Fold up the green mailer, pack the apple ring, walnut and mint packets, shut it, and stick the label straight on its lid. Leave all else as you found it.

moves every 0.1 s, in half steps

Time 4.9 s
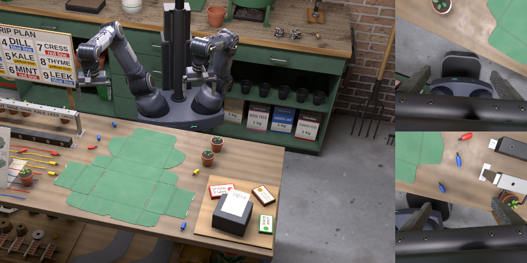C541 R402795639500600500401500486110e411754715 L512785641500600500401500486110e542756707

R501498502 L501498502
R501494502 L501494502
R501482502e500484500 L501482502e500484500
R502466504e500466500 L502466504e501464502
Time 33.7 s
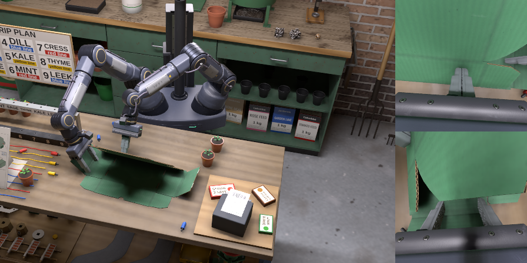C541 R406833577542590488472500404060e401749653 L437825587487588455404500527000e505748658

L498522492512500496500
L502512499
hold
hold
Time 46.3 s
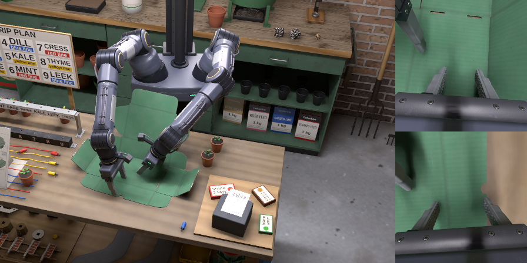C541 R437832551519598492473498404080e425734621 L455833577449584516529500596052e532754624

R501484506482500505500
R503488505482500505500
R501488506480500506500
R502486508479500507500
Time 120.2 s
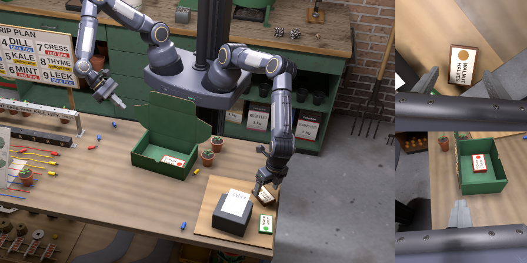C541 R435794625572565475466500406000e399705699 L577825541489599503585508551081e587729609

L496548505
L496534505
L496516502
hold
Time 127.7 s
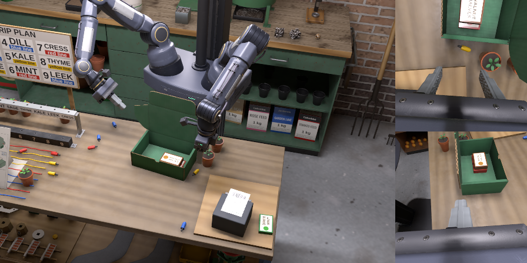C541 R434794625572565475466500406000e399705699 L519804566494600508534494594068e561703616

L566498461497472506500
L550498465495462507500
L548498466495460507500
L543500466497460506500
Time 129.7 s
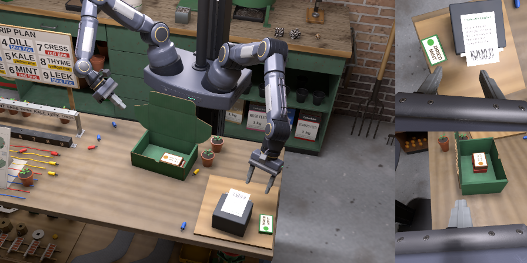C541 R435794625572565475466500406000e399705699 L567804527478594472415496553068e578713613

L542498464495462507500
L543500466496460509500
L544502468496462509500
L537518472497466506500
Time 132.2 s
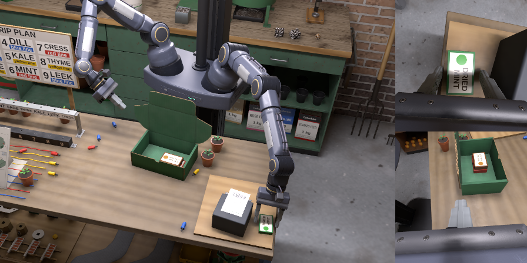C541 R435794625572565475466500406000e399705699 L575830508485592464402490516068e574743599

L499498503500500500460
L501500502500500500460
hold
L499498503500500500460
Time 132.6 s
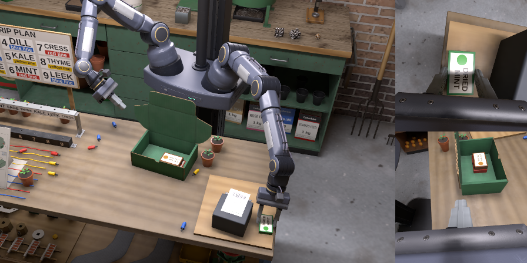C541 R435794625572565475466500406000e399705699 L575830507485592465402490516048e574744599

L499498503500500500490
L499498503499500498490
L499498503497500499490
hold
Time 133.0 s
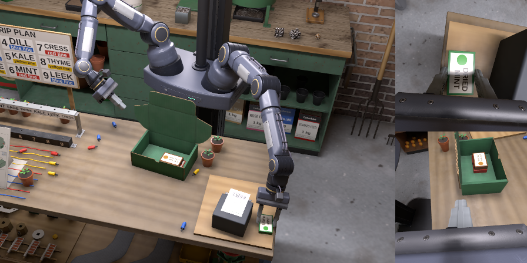C541 R435794625572565475466500406000e399705699 L575830507485592464402491516048e574743599

hold
hold
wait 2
L504472512
L504444521500502500500
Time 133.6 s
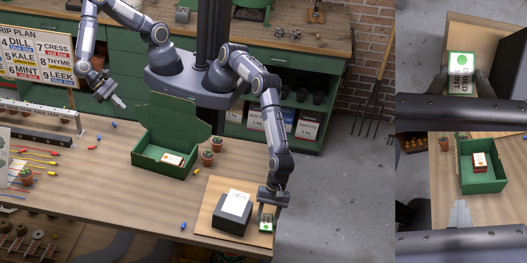C541 R435794625572565475466500406000e399705699 L576827509485592464402490516048e574741600

L499426519500516500500
L487430514500532500500
L480432510500540500500
L477434512500540500500
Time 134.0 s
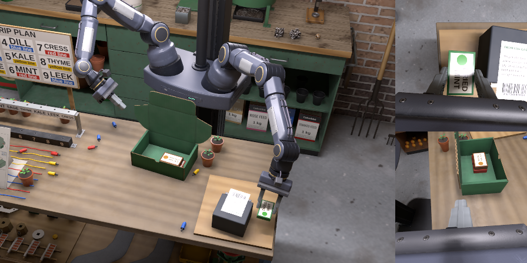C541 R435794625572565475466500406000e399705699 L573813511478592468408491537048e576732603

L473446518500540500500
L468454526500540500500
L462468536500540500500
L459478542500540500500
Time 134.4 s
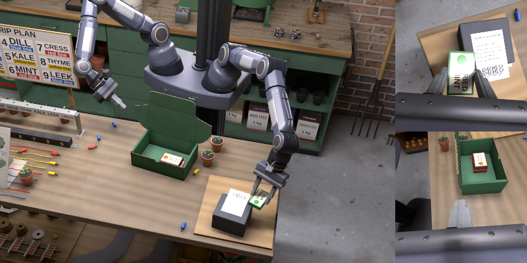C541 R435794625572565475466500406000e399705699 L566805517470592475422491562048e577727605

L455488548499540498500
L453494552498540501500
L451496557500542500500
L453498556500540500500
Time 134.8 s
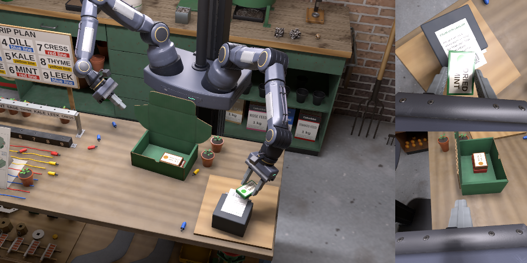C541 R435794625572565475466500406000e399705699 L557804527464592484443492582048e578721609

L452496554500540500500
L452496554500540500500
L454496555500540500500
L451498557500542500500
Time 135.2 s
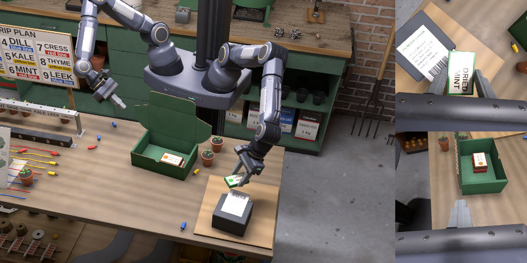C541 R435794625572565475466500406000e399705699 L547804538461592495469492595048e578716611

L453498554500540500500
L452496554499540498500
L453496556499540498500
L453496556500540500500
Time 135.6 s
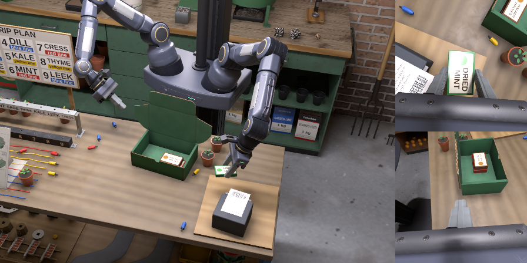C541 R435794625572565475466500406000e399705699 L537804549462592506497493600048e577713613

L453498554500540500500
L453496554500540500500
L451496553500540500500
L450498551500538500500
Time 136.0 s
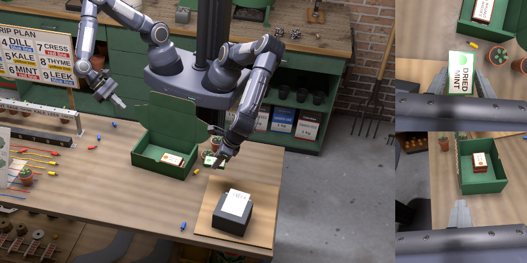C541 R435794625572565475466500406000e399705699 L527804560465592516526493596048e575711614

L438500555500530500500
L426500557500518500500
L410498556500510500500
L401500556
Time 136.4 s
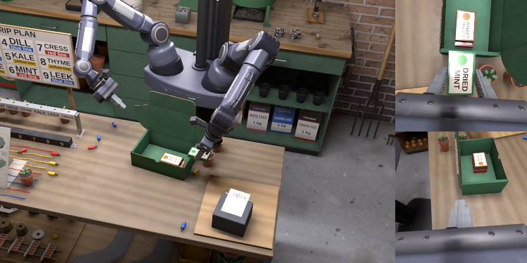C541 R435794625572565475466500406000e399705699 L511804571468592520538493592048e569708614

L396502556
L401506552
L410522547
L425544541
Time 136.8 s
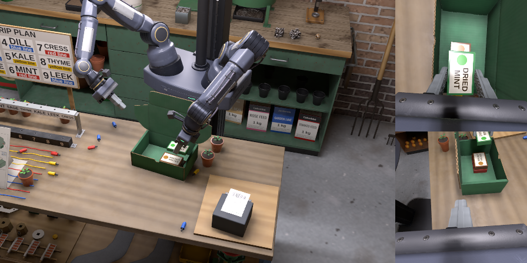C541 R434794625572565475466500406000e399705699 L491807581468592520538493592048e559707612

L453564527
L474576516
L490568507
L499546503498500501518
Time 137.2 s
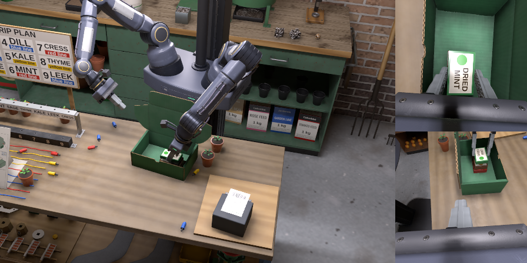C541 R434794625572565475466500406000e399705699 L486822584468592521538493592048e553715607

L501522502
hold
L501502502
hold
hold
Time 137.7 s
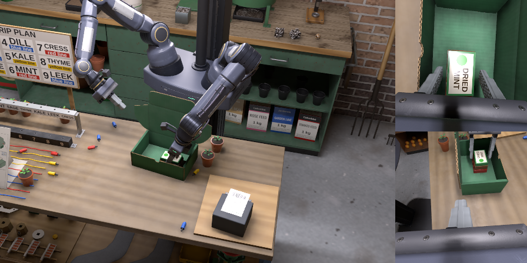C541 R434794625572565475466500406000e399705699 L486824584467592520538493592066e553716605

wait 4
L503498501
hold
hold
hold
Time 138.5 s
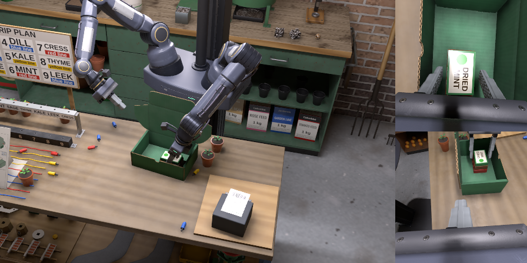C541 R434794625572565475466500406000e399705699 L486823584467592520538493592066e553716606

L511464494
R504500503 L522430486500500500460
L533408481499500503460
R504500503 L539412480500500504460
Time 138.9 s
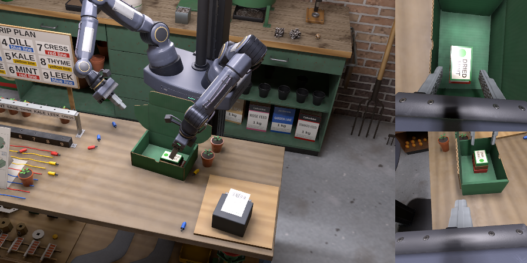C541 R435795625572565475466500406000e399705699 L491810580466592520538494592066e557710610

R503500501 L560430473504498512500
L580454472506498520500
R504500500 L594468469507498526460
L598472472507498526462
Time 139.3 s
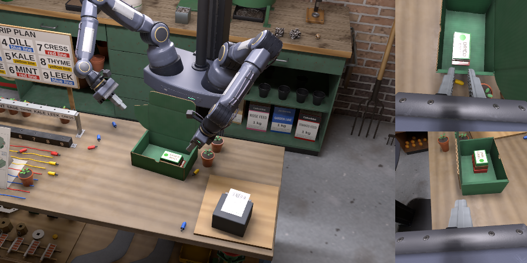C541 R435795625572565475466500406000e399705699 L507800574454586522537496593016e572708615

R504500503 L600474484507498526500
L600474497507498526500
R504500503 L597474522508498528500
L589478546508498528500
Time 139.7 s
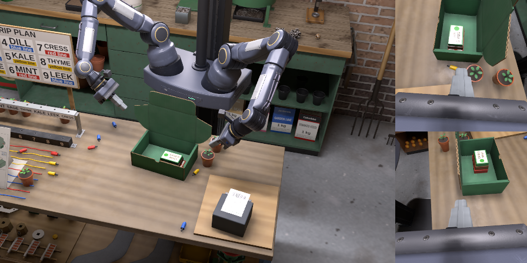C541 R436795625572565475466500406000e399705699 L527795575438575525536498593000e587710621

R503500501 L568492575508498528500e568498553
R501500502 L545502587506498524500
L520504560504498516500
L506500524
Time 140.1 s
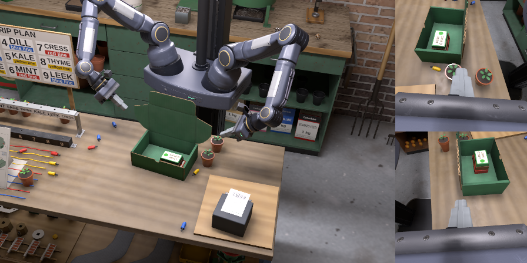C541 R436795625572565475466500406000e399705699 L535795588428564526534501594000e598708631

hold
hold
hold
hold
R520498499 L480498510500502500500
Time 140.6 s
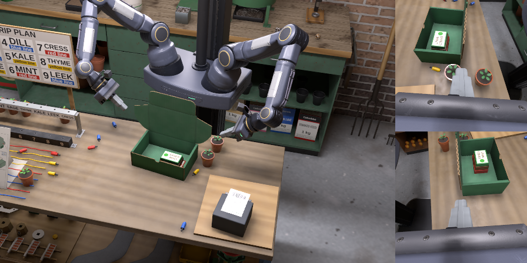C541 R436795625572565475466500406000e399705699 L535795588428564527535500594000e598709631

R539498493500502500500 L463498515
R542498489e511496483 L458498515
R532500488e510498481 L467498510
R522500482 L470498502
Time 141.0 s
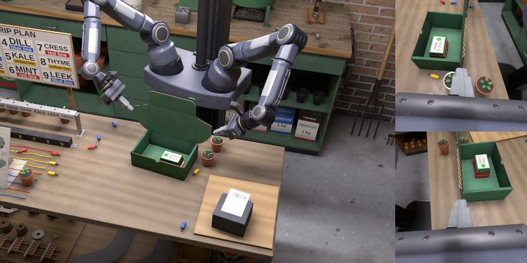C541 R443795623571565474466500406000e401704696 L528795591428564527536500593000e596708630

R514500475 L472498490
R503498462 L471498475
R502498452 L464498465
R511498447 L453498466
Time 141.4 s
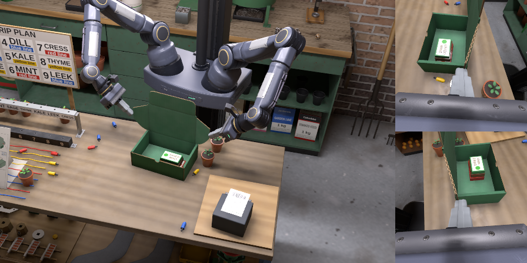C541 R443795615571566474466500406000e401706691 L523795585429565527535500594000e594710625

R522498448 L446498474
R536498452 L442498488
R544498459 L441500499
R554498470 L438500514
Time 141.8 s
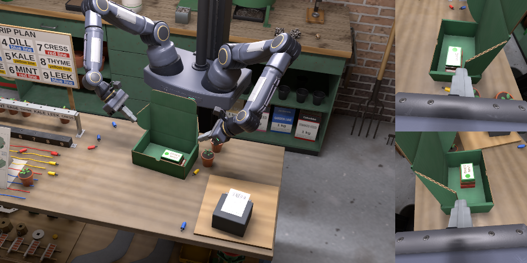C541 R449795605571565474466500406000e404710683 L512795581428564527536500593000e590713620

R555498480 L444500522
R537498492 L465498518
hold
hold
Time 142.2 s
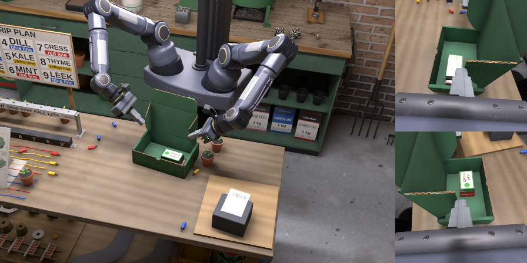C541 R457795602571565474466500406000e406710680 L504795584428564527536500593000e587713618

R494500505499500498530 L505498502500500500530
R469500518 L535498493
R442500535500500500540 L567498490500500500540
R435498557500500500540 L584498501500500500540
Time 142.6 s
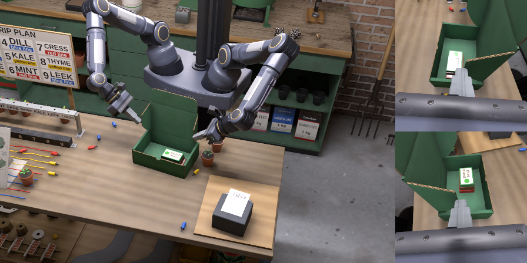C541 R451795605572565474466500406005e403710683 L511795583428564527536500593006e590712620

R449498571500500500540e484480551 L583498520500500500540
R482498582500500500536 L566500549500500500534
R510498580 L544500567
R514498553 L520498551
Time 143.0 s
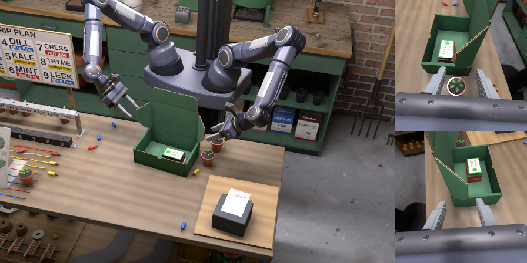C541 R446795621572565474465500406055e401705694 L524795591428564527535500594054e596708629

R508500523 L507498521
hold
R500500500
R505498504 L499498507
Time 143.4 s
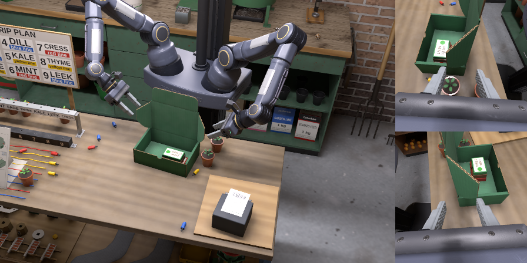C541 R447795623572565474466500406055e401704696 L525795593428564527536500593054e596707630

R524498517 L492498529
R546498523 L482498548
R552498505 L467498540
R547498478 L452498516
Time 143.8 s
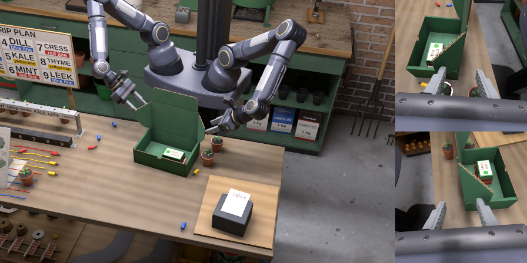C541 R454795625572565474466500406055e402702696 L522795600428564527536500593054e596705632

R548500466 L442498505
R550500470 L442498510
R546498485 L454498520
R542498494500500500460 L463498524498500501460
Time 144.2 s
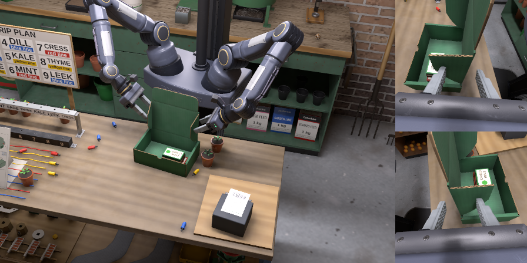C541 R464795619571565474465500406055e405704690 L511795601428564527535500593055e592705629

R535498498500500500460 L470498520498500501460
R527498495500500500460 L474498516500500500460
R517498498 L483498511500500500460
R510500502499498498460 L493500508500500500464
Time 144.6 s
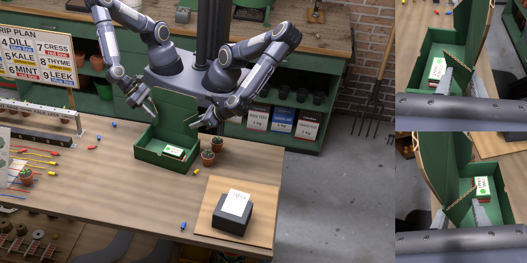C541 R469795618571565474465501406031e407704687 L506795604428564527535500594022e591705628

R504498503497498499469 L498500505
R501498502
R501498502500500500500
hold
